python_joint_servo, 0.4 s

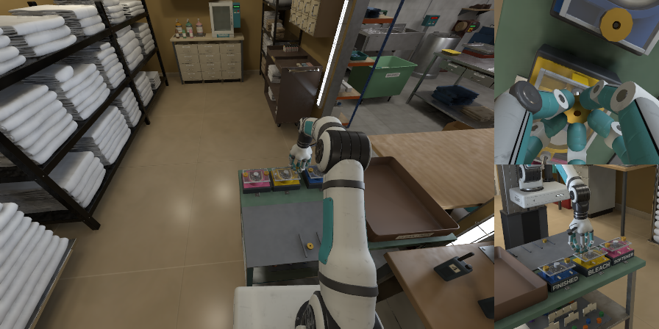R joints 8 51 69 0 60 -162, 726 -92 967, 0 0 -100, -90 44 0, 20, tips 0 -17 146, 17 -6 146, 11 15 147, -11 15 146, -16 -5 147. Torso joints 723. Base. Camera 26 185 1673, 72 -2 -70, -2 -100 0
arm.servo_j([0.137, 0.882, 1.201, -0.003, 1.052, -2.820])
arm.gripper.move(0.020)
arm.move_thumb(0.000, -0.017, 0.146)
arm.move_index(0.017, -0.006, 0.146)
arm.move_middle(0.011, 0.015, 0.147)
arm.move_ring(-0.011, 0.015, 0.146)
arm.move_little(-0.016, -0.005, 0.147)
torso.move(0.723)
base.move(0.000, 0.000, 0.000)

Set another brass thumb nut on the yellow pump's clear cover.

arm.servo_j([0.132, 0.880, 1.215, -0.012, 1.032, -2.809])
arm.gripper.move(0.004)
arm.move_thumb(0.000, -0.010, 0.142)
arm.move_index(0.006, -0.001, 0.140)
arm.move_middle(0.003, 0.005, 0.140)
arm.move_ring(-0.003, 0.006, 0.141)
arm.move_little(-0.004, -0.001, 0.140)
